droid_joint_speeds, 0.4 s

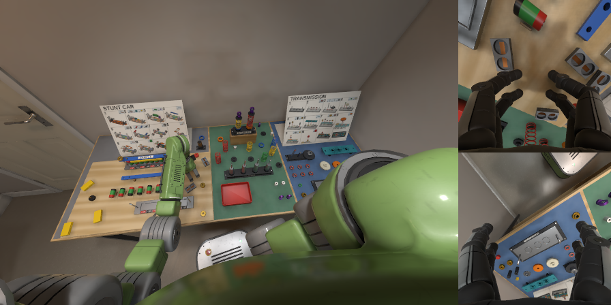R joints 85 -29 84 60 114 155 -18, 112 -566 178, 0 0 -100, 68 73 0, 126, tips 18 -74 147, 18 74 147, -18 74 147, -18 -74 147. L joints -17 -2 41 64 134 129 -10, 497 70 49, 0 0 -100, 94 33 0, 40, tips 18 28 147, 18 -27 146, -18 -27 146, -18 27 146. Torso joints 779. Base. Camera 99 -22 793, 52 -16 -84, -29 -96 0

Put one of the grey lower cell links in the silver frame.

[0.00, 0.00, 0.00, 0.00, 0.00, 0.00, 0.00, 0.00, 0.000, 0.000, 0.000, 0.000, 0.000, 0.000, 0.000, 0.000, 0.000, 0.000, 0.000, 0.000, 0.00, -0.17, 0.08, 0.13, -0.04, 0.06, -0.03, 0.68, 0.000, 0.000, 0.000, 0.000, 0.000, 0.000, 0.000, 0.000, 0.000, 0.000, 0.000, 0.000, 0.000, 0.000, 0.000, 0.000]
